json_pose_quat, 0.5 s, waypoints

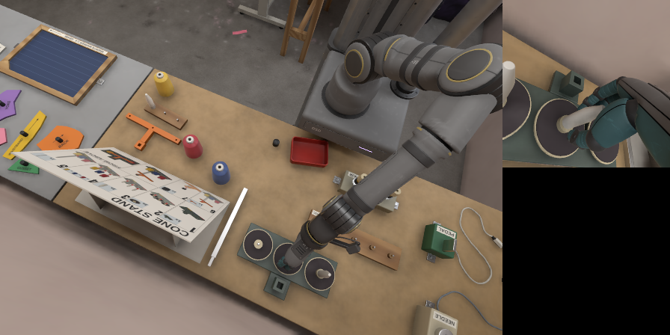R 547 21 71, -3 1 -100, 91 -42 -3, 25, tips 12 21 104, 18 59 106, 4 58 105. Base. Camera 620 -101 761, -35 -10 -93, -40 91 5
{"arm": {"position": [0.547, 0.021, 0.071], "rotation": [0.013, -0.842, -0.539, 0.009], "gripper": 0.025, "thumb": [0.012, 0.021, 0.104], "index": [0.018, 0.059, 0.106], "middle": [0.004, 0.058, 0.105]}, "base": [0.000, 0.000, 0.000]}

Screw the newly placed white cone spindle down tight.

{"arm": {"position": [0.551, 0.023, 0.079], "rotation": [0.001, -0.621, -0.784, 0.001], "thumb": [0.013, 0.020, 0.104], "index": [0.017, 0.058, 0.105], "middle": [0.004, 0.059, 0.105]}}
